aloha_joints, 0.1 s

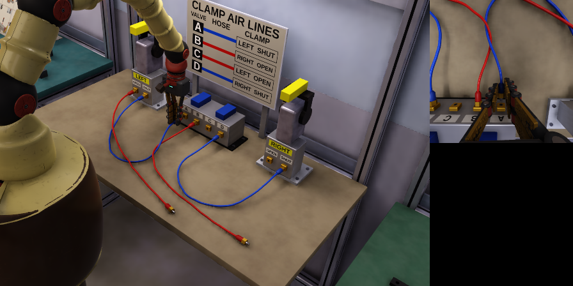R joints -7 40 37 67 0 36 4, 675 81 926, -1 0 -100, -4 100 0, 14. Torso joints 408. Base. Camera -374 -882 1901, 64 47 -60, 63 -78 5
[-0.121, 0.701, 0.651, 1.165, 0.006, 0.632, 0.073, 0.11, 0.408, 0.000, 0.000, 0.000]

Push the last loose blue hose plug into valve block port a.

[-0.120, 0.719, 0.639, 1.144, 0.005, 0.643, 0.074, 0.00, 0.409, 0.000, 0.000, 0.000]
